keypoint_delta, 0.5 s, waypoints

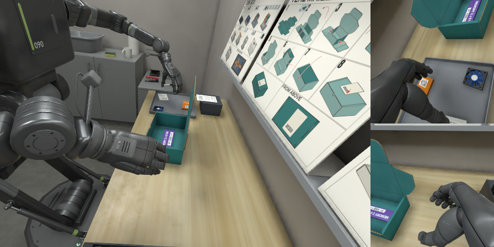R -60 310 324, 7 79 61, 99 0 -10, 65, tips 15 7 124, 21 87 125, 4 87 125, -13 87 122, -27 89 109. L -39 376 904, -1 100 0, -73 -1 69, 95, tips 15 8 124, 21 -102 125, 4 -101 125, -12 -102 122, -28 -101 104. Base. Camera 1303, 7 55 83, 99 -13 0

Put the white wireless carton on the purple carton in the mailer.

R500500500495500501504500500t500500500i500500500m500500500r500500500l500500500 L448521578560500533442499467t500500500i500500500m500500500r500500500l500500500 B500500500
